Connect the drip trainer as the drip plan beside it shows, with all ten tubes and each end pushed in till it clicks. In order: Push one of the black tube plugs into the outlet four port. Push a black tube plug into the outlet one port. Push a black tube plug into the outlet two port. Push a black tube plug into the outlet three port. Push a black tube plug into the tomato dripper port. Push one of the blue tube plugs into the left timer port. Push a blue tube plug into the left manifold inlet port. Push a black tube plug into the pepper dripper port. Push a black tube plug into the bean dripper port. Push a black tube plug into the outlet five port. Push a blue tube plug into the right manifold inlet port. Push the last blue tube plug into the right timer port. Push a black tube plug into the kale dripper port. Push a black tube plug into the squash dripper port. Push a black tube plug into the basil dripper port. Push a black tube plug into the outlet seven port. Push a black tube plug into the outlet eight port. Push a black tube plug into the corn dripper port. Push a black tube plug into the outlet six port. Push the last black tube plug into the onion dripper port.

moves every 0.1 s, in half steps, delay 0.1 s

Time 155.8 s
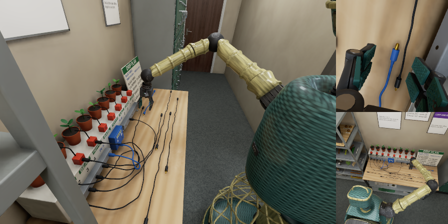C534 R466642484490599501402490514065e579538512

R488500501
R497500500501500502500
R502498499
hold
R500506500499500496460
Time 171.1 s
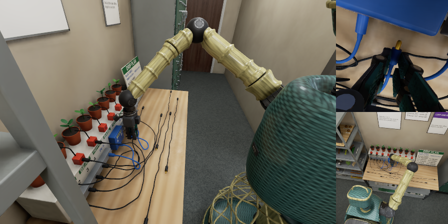C534 R457644408500600500513500599015e540517462

R487504493
R482504494
R482502496
R484502499
R486500501
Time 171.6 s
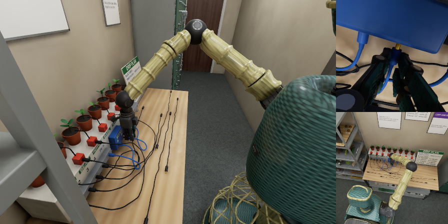C534 R454645407500600500513500599015e537519460

R483498501
R478498502
R475500504
R475500504e493514501
R480500503
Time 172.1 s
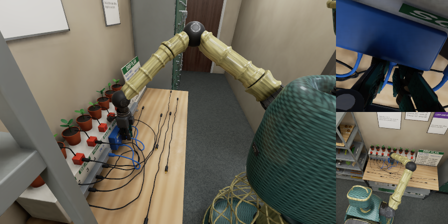C534 R449645407501600500513500599015e535522459

hold
R496500501
R504500499
R507500499
hold
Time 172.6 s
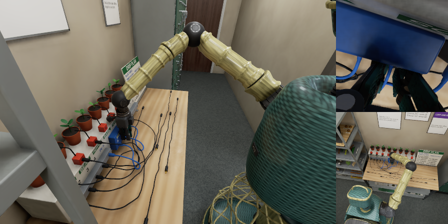C534 R449645407500600500513500599015e536521459

hold
R504500499499500498513
hold
hold
hold
